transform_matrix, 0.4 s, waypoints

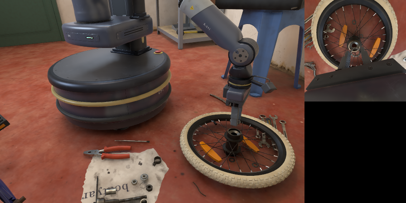R 86 620 150, 1 5 -100, 100 -4 1, 33. Camera 696 697 543, -73 -49 -49, -53 85 -6
matrix: 0.043 0.999 0.012 0.086 0.998 -0.043 0.050 0.620 0.050 0.009 -0.999 0.150; gripper: 0.033

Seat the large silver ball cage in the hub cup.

matrix: 0.043 0.999 0.011 0.083 0.998 -0.044 0.054 0.625 0.055 0.009 -0.998 0.138; gripper: 0.023
